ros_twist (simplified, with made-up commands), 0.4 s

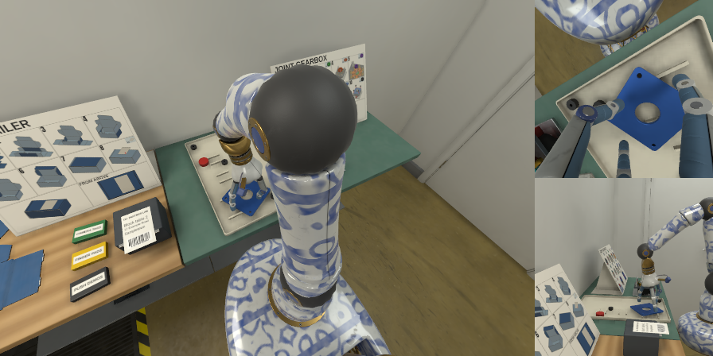R 344 -13 50, -21 -13 -97, 82 51 -25, 99, tips 0 -8 147, 71 41 147, -71 41 147. Base. Camera 7 118 613, 54 -27 -80, -45 -89 0

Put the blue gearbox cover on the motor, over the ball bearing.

twist: {linear: {x: 0.000, y: 0.000, z: -0.009}, angular: {x: 0.00, y: 0.00, z: 0.00}}
gripper: {position: 0.098}
thumb: {thumb_x: 0.000, thumb_y: 0.000, thumb_z: 0.000}
index: {index_x: 0.000, index_y: 0.000, index_z: 0.000}
middle: {middle_x: 0.000, middle_y: 0.000, middle_z: 0.000}
cmd_vel: {linear: {x: 0.000, y: 0.000}, angular: {z: 0.000}}
